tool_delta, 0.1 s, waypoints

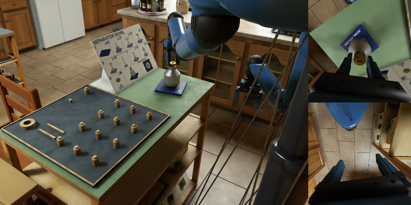R 486 700 1135, 0 100 -2, -93 1 37, 94. L 110 542 1282, 0 100 0, -95 0 -32, 44. Base. Camera 1579, 1 53 85, 100 -2 0

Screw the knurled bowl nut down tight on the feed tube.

R499500501500500499500 L500500500500500449500 B500501500
